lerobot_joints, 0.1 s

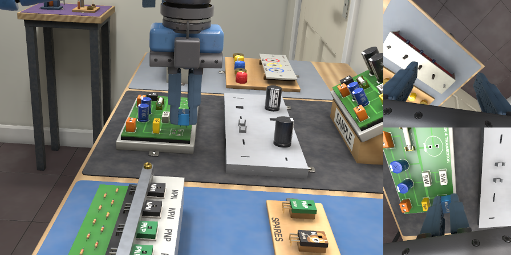R joints 12 -1 101 0 -100 103, 422 -289 48, 0 0 -100, 91 -42 0, 15. L joints -11 23 84 0 -107 11, 561 119 130, 0 0 -100, 0 100 0, 94. Torso joints 802. Base. Camera 120 -878 298, 44 82 -38, 89 -46 4
{"right_j1.pos": 12.1, "right_j2.pos": -1.1, "right_j3.pos": 101.3, "right_j4.pos": 0.1, "right_j5.pos": -100.0, "right_j6.pos": 102.7, "right_grip.pos": 16, "left_j1.pos": -11.4, "left_j2.pos": 23.2, "left_j3.pos": 83.9, "left_j4.pos": 0.0, "left_j5.pos": -107.0, "left_j6.pos": 11.4, "left_grip.pos": 100, "t1.pos": 802.2, "forward.pos": 0.0, "left.pos": 0.0, "turn_left.pos": 0.0}

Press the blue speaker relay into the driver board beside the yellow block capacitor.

{"right_j1.pos": 12.3, "right_j2.pos": -2.2, "right_j3.pos": 101.9, "right_j4.pos": 0.0, "right_j5.pos": -100.0, "right_j6.pos": 107.4, "right_grip.pos": 0, "left_j1.pos": -11.4, "left_j2.pos": 23.2, "left_j3.pos": 83.7, "left_j4.pos": 0.0, "left_j5.pos": -107.0, "left_j6.pos": 11.4, "left_grip.pos": 100, "t1.pos": 802.2, "forward.pos": 0.2, "left.pos": 0.1, "turn_left.pos": 0.0}
